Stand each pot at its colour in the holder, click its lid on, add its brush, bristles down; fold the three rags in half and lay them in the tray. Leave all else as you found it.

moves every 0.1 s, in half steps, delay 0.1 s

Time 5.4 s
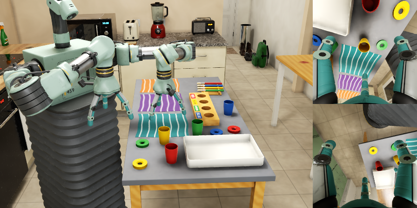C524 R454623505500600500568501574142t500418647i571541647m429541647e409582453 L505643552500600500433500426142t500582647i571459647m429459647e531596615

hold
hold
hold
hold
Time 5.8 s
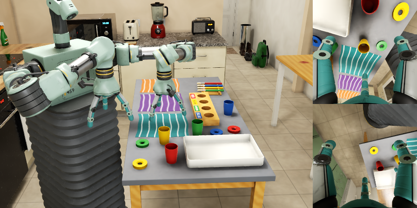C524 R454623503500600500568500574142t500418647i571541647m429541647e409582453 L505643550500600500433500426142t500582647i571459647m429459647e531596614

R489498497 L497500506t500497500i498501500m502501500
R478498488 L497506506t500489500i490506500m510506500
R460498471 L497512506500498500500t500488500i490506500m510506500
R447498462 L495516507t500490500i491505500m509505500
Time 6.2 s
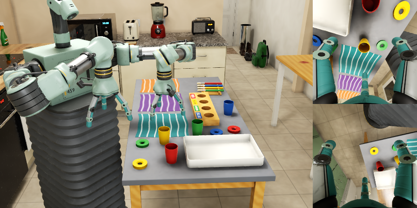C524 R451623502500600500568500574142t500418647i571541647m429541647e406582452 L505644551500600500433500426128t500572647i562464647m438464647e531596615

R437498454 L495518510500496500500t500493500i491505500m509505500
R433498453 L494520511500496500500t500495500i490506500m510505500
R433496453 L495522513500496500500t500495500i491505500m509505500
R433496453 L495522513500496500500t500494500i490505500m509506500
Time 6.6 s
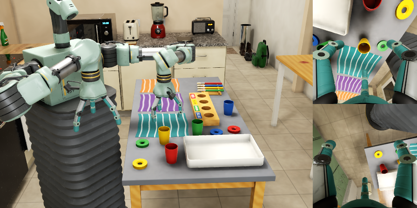C524 R441623494500600500568500574142t500418647i571541647m429541647e393583446 L505648553500600500434500425106t500564647i551470647m449470647e531599617

R433496453 L496522514t500493500i491505500m509506500
R433498453 L496522514499496499500t500492500i496502500m504502500
R433498453 L495522513t500492500i497502500m504502500
R433498453 L495522513500496500500t500496500i500501500m501500500
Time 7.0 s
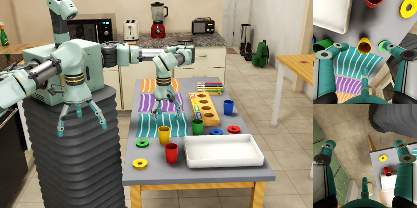C524 R430623486500600500568500574142t500418647i571541647m429541647e378583443 L504652555500600500436500423088t500554647i544474647m456474647e531602620

R433498453 L497522511500496500500t500495500i487508498m513508498
R436498456 L498520513500496500500t500501500i499501500m501501500
R446498465 L497516511t500497500i498501500m502501500
R460498474 L497512508500498500500i505497500m495497500
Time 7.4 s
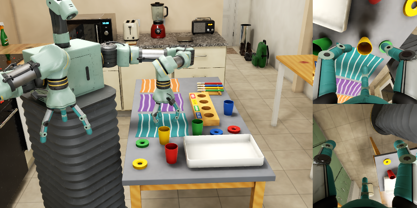C524 R419623478500600500568500574142t500418647i571541647m429541647e362584442 L504656557500600500438500422079t500552647i540477647m461477647e531604622

R477498486 Li503498500m497498500
hold
hold
hold
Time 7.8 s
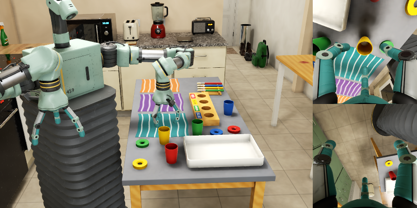C524 R416623476500600500568500574142t500418647i571541647m429541647e358584443 L504657557500600500438500422082t500549647i542476647m458476647e530604622

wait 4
R497496503 L497496503
R497494503
hold
hold
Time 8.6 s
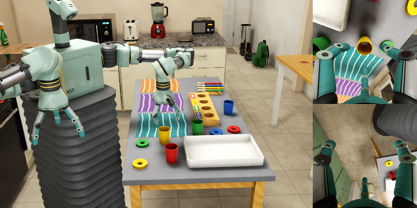C524 R416623476500600500568500574142t500418647i571541647m429541647e358584443 L504657557500600500438500422082t500549647i542476647m458476647e530604622

hold
L499504501t500496500i496502500m504502500
L499514501t500495500
L498530504500498500500t500495500i496502500m504502500
L498542504500496500500t500495500i496503500m504502500
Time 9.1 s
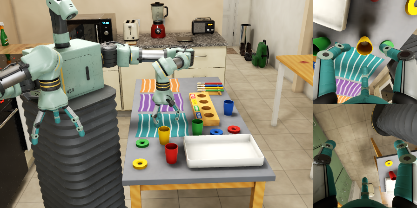C524 R416623476500600500568500574142t500418647i571541647m429541647e358584443 L504658557500600500438500422075t500545647i539477647m461477647e530606622

L501550504t500491498i489506498m511506498
L500552503500496500500t500498500i497501500m502502500
L500544503
L498532504499496499500m497498501
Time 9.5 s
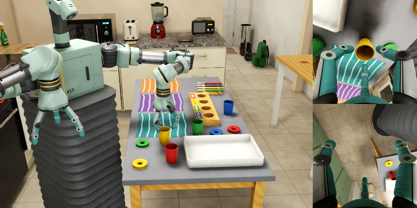C524 R416623476500600500568500574142t500418647i571541647m429541647e358584443 L504667558500600500440500420061t500540646i533481646m467481646e530611623

L500518503t500501500
Li501500500
L499500501500500500500
hold
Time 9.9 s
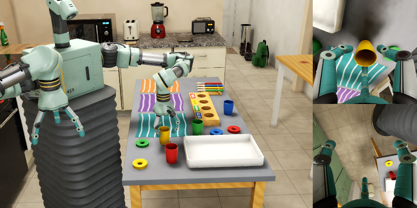C524 R416623476500600500568500574142t500418647i571541647m429541647e358584443 L504670558500600500441500419066t500541647i535479647m465480647e529612624

hold
Lt500495500i496502500m504502500
Li496503500m504503500
Lt500495500i496503500m504503500
Lt500494500i496503500m504503500
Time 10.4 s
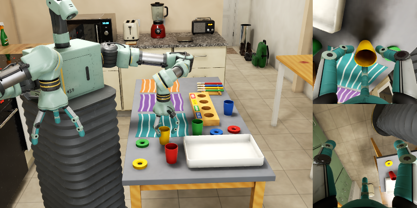C524 R416623476500600500568500574142t500418647i571541647m429541647e358584443 L504670558500600500441500419057t500536647i532482647m468482647e529612624

Lt500494500i496502500m505503500
Lt500494500i496502500m505502500
Lt500494500i496502500m505502500
Lt500499500i499500500m505503500
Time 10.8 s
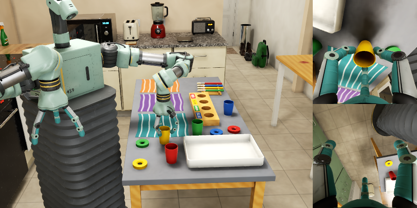C524 R416623476500600500568500574142t500418647i571541647m429541647e358584443 L504670558500600500441500419046t500530647i528483647m473484647e529612623

Lt500496499i496503499m504503499
Lt500491497i489507496m510506496
Lt500486495i483510493m515509493
Lt500485495i482510493m516510493
Li483510493
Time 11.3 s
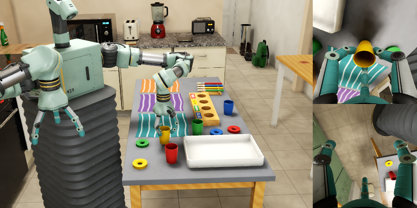C524 R416623476500600500568500574142t500418647i571541647m429541647e358584443 L504670558500600500441500419044t500529647i527484646m475485646e529612623

hold
hold
L499486501
L499474501
L499450501
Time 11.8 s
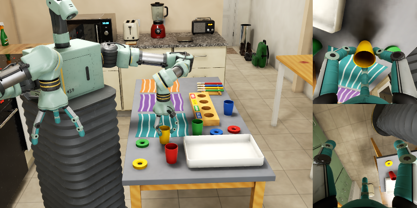C524 R416623476500600500568500574142t500418647i571541647m429541647e358584443 L504669558500600500441500419043t500529647i527484646m475485646e529611623

L500434506
R499498501 L512424525
L527426548500498500500
L544446576
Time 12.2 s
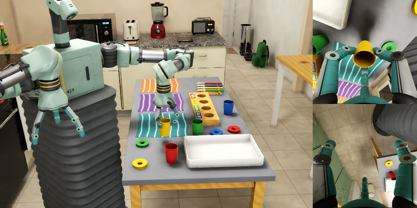C524 R416623476500600500568500574142t500418647i571541647m429541647e358584443 L506658561500600500441500419043t500529647i527484646m475485646e530604627

L556470595500496500500
L561488606501496499500
L563494608501496499500
L564496606501496499500
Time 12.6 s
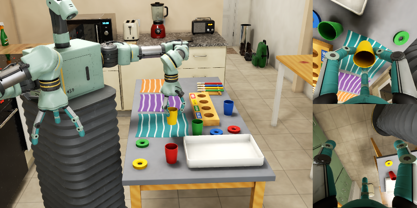C524 R416623476500600500568500574142t500418647i571541647m429541647e358584443 L516654577500600500443500418043t500529647i527484646m475485646e524600647

L563496605500496500500
L561496606500496500500
L561496606500496500500
L563496608501496499500
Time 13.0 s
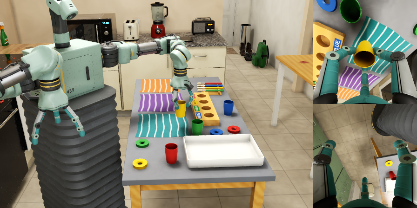C524 R416623476500600500568500574142t500418647i571541647m429541647e358584443 L527654595500600499445499417043t500529647i527484646m475485646e515598665

L563496608501496499500
L563496608501496499500
L563494605501496499500
L563494605501496499500t500486495i484511494m515510493
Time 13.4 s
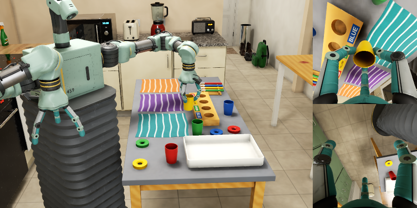C524 R417623476500600500568500574142t500418647i571541647m429541647e358584443 L538654613500600500447500415043t500529647i527484646m475485646e506596676

L561494606501496499500
L561496606500496500500
L561496606500496500500
L563494605501496499500
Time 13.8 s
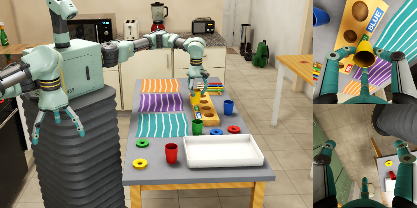C524 R417623476500600500568500574142t500418647i571541647m429541647e358584443 L550653631500600500449499414043t500529647i527485646m475485646e500595682

L559496601501496499500
L551500589501496499500
L539510573
L525518545501498499500
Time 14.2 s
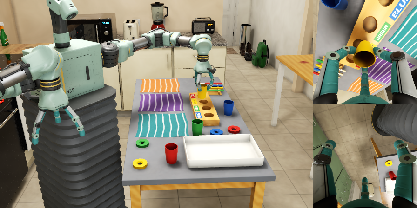C524 R417623476500600500568500574142t500418647i571541647m429541647e358584443 L559654647499600500451499413043t500529647i527485646m475485646e498594683

L510522523
L501516507
hold
L497500500
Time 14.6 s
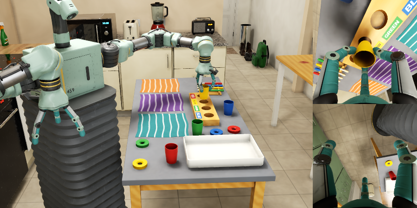C524 R417623476500600500568500574142t500418647i571541647m429541647e358584443 L561657650500600500451500413043t500529647i527485646m475485646e498594683

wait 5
L497496497
hold
hold
L499504499
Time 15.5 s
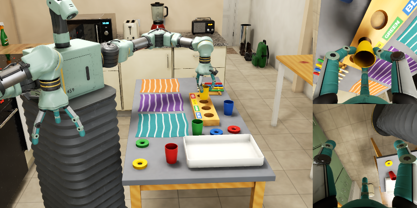C524 R417623476500600500568500574142t500418647i571541647m429541647e358584443 L561658650500600500451500413043t500529647i527485646m475485646e498594683

L500514497
L500526497
L499532496
L497534497499500499500m514511493
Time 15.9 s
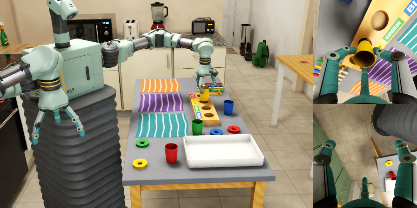C524 R417623476500600500568500574142t500418647i571541647m429541647e358584443 L561661649500600500451500413043t500529647i527485646m475485646e499595682

L497534500
L496532501
L496526501
L497516500
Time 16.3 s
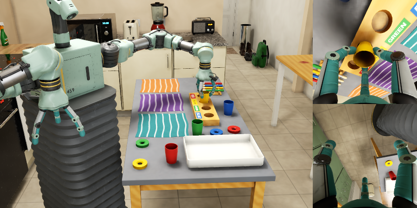C524 R417623476500600500568500574142t500418647i571541647m429541647e358584443 L561667649500600500451500413043t500529647i527485646m475486646e500595682

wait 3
Lt500489496i488508496m511508496
Lt500496499i496503499m504503499
Lt500501500i501500500m499500500
Lt500502500i502499500m498499500
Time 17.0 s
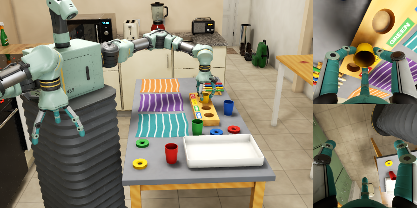C524 R417623476500600500568500574142t500418647i571541647m429541647e358584443 L561669649501600500451500413046t500531647i528484647m474485647e500595682

Lt500503500i503498500m497498500
Lt500503500i503498500m497498500
Lt500510500i508495500m491495500
Li506496500
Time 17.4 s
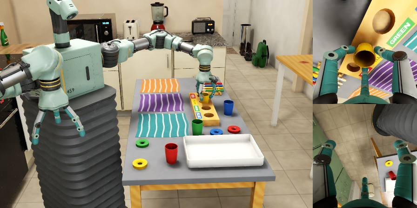C524 R417623476500600500568500574142t500418647i571541647m429541647e358584443 L561669649501600500451500413056t500536647i532482647m469483647e500595682

Lt500506499
hold
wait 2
L497486500
L497472500
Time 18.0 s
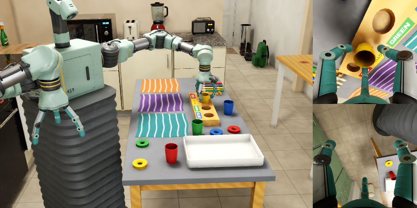C524 R417623476500600500568500574142t500418647i571541647m429541647e358584443 L561669649501600500451500413068t500542646i536479647m464479647e500595682

L499450499e501502501
L506436492t500501500i501499500m499499500e509504495
L530440473
L559454452
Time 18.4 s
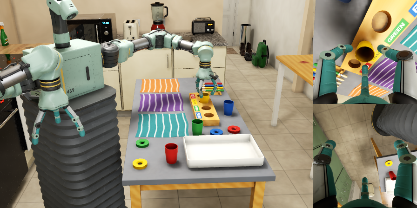C524 R417623476500600500568500574142t500418647i571541647m429541647e358584443 L562661648501600500451500413069t500543646i536479647m463479647e500596681

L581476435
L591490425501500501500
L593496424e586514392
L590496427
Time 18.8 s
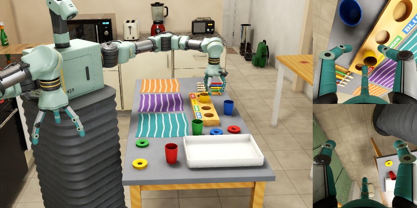C524 R417623476500600500568500574142t500418647i571541647m429541647e358584443 L576657638500600500451500413070t500543646i537478647m463479647e514599666

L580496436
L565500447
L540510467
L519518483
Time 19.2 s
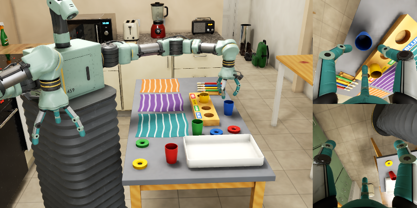C524 R417623476500600500568500574142t500418647i571541647m429541647e358584443 L589658627499600500451500413070t500543646i537478647m463479647e523599650

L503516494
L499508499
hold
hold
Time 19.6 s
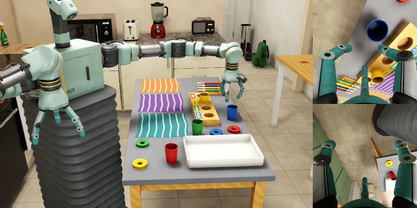C524 R417623476500600500568500574142t500418647i571541647m429541647e358584443 L591660626500600500451500413070t500543646i537478647m463479647e524600648

hold
L498496489
L497496476
L499498455
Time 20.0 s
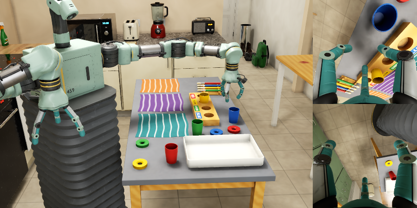C524 R417623476500600500568500574142t500418647i571541647m429541647e358584443 L591660625500600500451500413070t500543646i537478647m463479647e524601648

L499500439499500501500i500501500
L501506429t500496500i495503499m505503499
L499512431t500498500i499501500m502501500
L498528450t500495499i494504499m506504499
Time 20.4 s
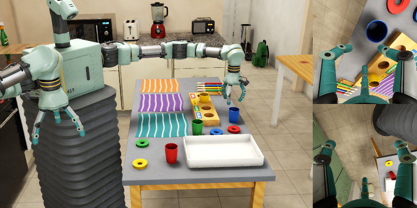C524 R417623476500600500568500574142t500418647i571541647m429541647e358584443 L592661615499600500451499413065t500541646i535480646m465480646e527601641

L496540474t500501500i501499500m499499500
L496542493t500501500
L496538501t500502501m497498501
L498538504t500503502
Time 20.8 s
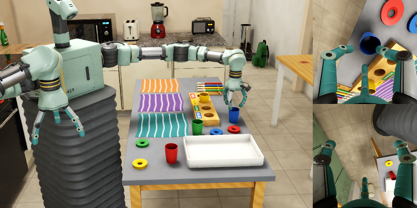C524 R416623476500600500568500574142t500418647i571541647m429541647e358584443 L591665609499600498451498413063t500538645i535480646m465480646e527604639

Lt500504503
hold
Lt500500503
Lt500492502
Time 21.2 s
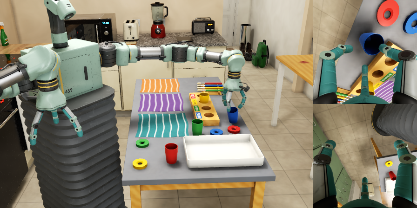C524 R415623475500600500568500574142t500418647i571541647m429541647e358584443 L590667608498600495450494413074t500553647i535479646m464479647e527605638

Lt500483501
Lt500477500
L505514514t500479499
Lt500497499
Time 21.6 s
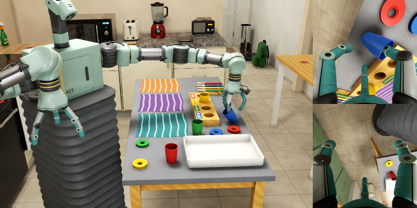C524 R417623476500600500568500574142t500418647i571541647m429541647e358584443 L592670610498600498451498413065t500539648i535479646m464479647e527606638

Lt500503499
hold
hold
Lt500501500
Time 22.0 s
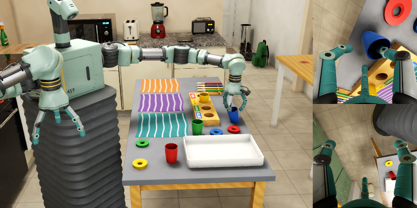C524 R416623476500600500568500574142t500418647i571541647m429541647e358584443 L592670610499600499451499413065t500540647i535479646m464479647e527606639

hold
hold
L501496501
L506494503
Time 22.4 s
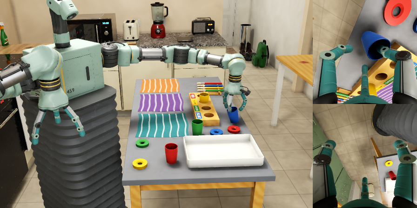C524 R417623476500600500568500574142t500418647i571541647m429541647e358584443 L592670610499600500451499413066t500540647i535479646m464479647e527606638

L511492503
L513492505
L513492505500500497500
L513492505
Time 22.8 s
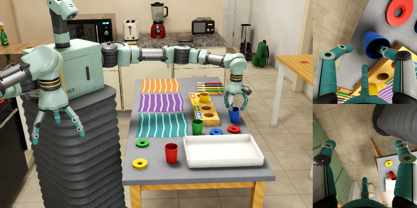C524 R417623476500600500568500574142t500418647i571541647m429541647e358584443 L594670611499600500451499413066t500540647i535479646m464479647e528605635

L513492505
L513490505
L513490505
L511490503
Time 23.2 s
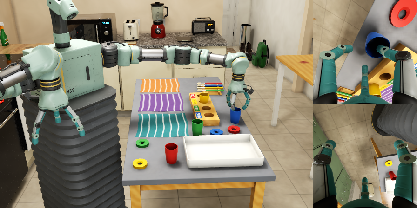C524 R417623476500600500568500574142t500418647i571541647m429541647e358584443 L597669612500600499451500413066t500540647i535479646m464479647e529605631

L508486503
L506478503
L501468501
L497462500t500504500i504498501m497498500
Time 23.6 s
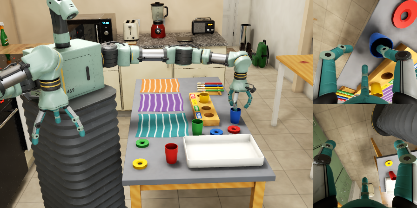C524 R417623476500600500568500574142t500418647i571541647m429541647e358584443 L599667612500600499451500413066t500540647i535479646m464479647e530603628

L491462490t500506500m496498500
L483468478i504498500
L475474463
L470482455
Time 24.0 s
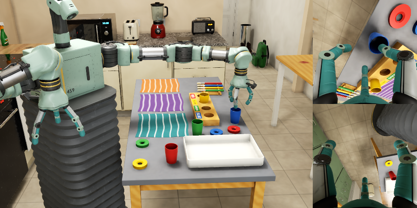C524 R417623476500600500568500574142t500418647i571541647m429541647e358584443 L598661610500600500451500413075t500546647i539477647m461477647e529601630

L471486456
L476490465
L484492477
hold
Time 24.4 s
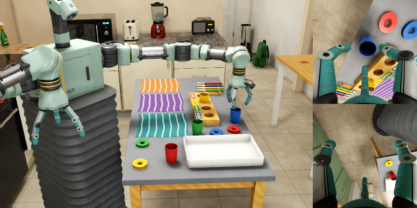C524 R417623476500600500568500574142t500418647i571541647m429541647e358584443 L594660603501600500451500413076t500546647i540477647m461477647e529600632

hold
hold
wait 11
L497508500t500499500i499501500m502501500
L497520500t500494499i494504499m507504499
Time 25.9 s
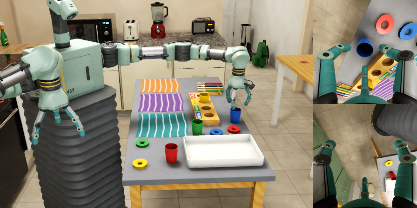C524 R417623476500600500568500574142t500418647i571541647m429541647e358584443 L594659602500600500451500413076t500546647i540477647m461477647e529600632

L497536500t500496500i497502500m503502500
L497546500t500496499i496502499m504503499
L497546500503500500500t500491498i489506498m510506497
L496538501t500499500i499500500m500499500
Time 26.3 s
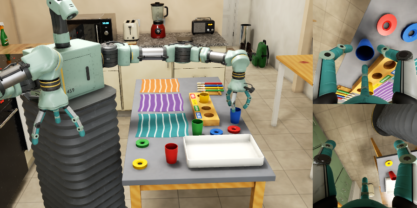C524 R417623476500600500568500574142t500418647i571541647m429541647e358584443 L594666602500600500451500413065t500541646i535480646m466481646e529604631

L496522501t500502501i502499501m497498501
hold
hold
hold
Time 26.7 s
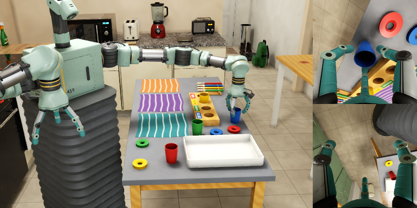C524 R417623476500600500568500574142t500418647i571541647m429541647e358584443 L594670602500600501451501413065t500541647i535480646m465480646e529606630

Lt500496500i497502500m503502500
Lt500495500i496502500m504502500
Lt500495500i496502500m504502500
Lt500495500i496502500m504502500
Lt500495500i496502500m504502500
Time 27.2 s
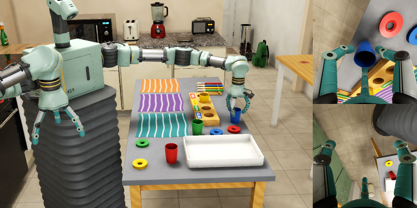C524 R417623476500600500568500574142t500418647i571541647m429541647e358584443 L594670602500600501451501413056t500535647i531482646m469482646e529606630

Lt500495500i496502500m504502500
Lt500495500i496502500m504502500
Lt500495500i496502500m504502500
Lt500498499i498501499m502502499
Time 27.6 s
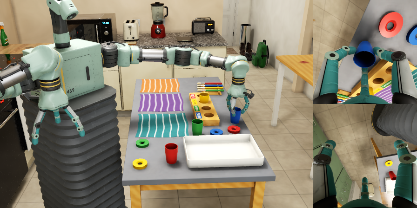C524 R417623476500600500568500574142t500418647i571541647m429541647e358584443 L594670602500600501451501413046t500530647i527484646m473484647e529606630

Lt500493497i492505497m508506497
Lt500488495i486509494m515509494
Lt500487495i484510493m517510493
Li485510494
hold
Li485509494m515509494
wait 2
L497486500
L497474500
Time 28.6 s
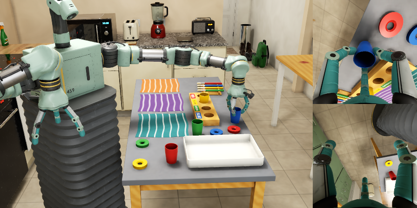C524 R417623476500600500568500574142t500418647i571541647m429541647e358584443 L594670602500600501451501413044t500529646i526485646m474484646e529605630

L496454501
L493438501
L473428503
L447430507
